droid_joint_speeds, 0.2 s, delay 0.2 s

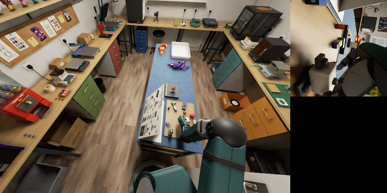R joints -59 59 116 -55 -62, 370 474 873, 74 20 -64, -25 97 2, 37, tips 15 11 125, 15 82 125, 6 43 74. Torso joints 743. Base. Head 77 55. Camera -43 244 1684, 13 56 -82, 98 -22 0

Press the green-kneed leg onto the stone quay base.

[0.08, -0.14, 0.08, 0.07, 0.99, 0.62, 0.000, 0.000, 0.000, 0.000, 0.000, 0.000, 0.000, 0.000, 0.000, 0.000, 0.000, 0.000, 0.00, 0.00, 0.00]
